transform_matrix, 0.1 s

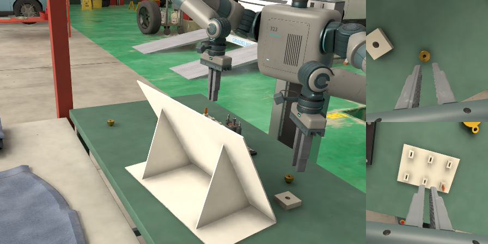R 476 -82 103, 1 0 -100, -22 -97 0, 11. L 634 366 57, 0 0 -100, -66 -75 0, 22. Camera 1553 751 564, -68 -62 -39, -69 73 5
right matrix: 0.975 -0.222 0.006 0.476 -0.223 -0.975 0.002 -0.082 0.005 -0.003 -1.000 0.103; gripper: 0.011
left matrix: 0.749 -0.663 -0.003 0.634 -0.663 -0.749 -0.003 0.366 0.000 0.004 -1.000 0.057; gripper: 0.022

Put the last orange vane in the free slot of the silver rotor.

right matrix: 0.952 -0.307 -0.002 0.456 -0.307 -0.952 -0.004 -0.117 -0.001 0.005 -1.000 0.079
left matrix: 0.749 -0.663 -0.002 0.635 -0.663 -0.749 -0.003 0.366 0.000 0.004 -1.000 0.057
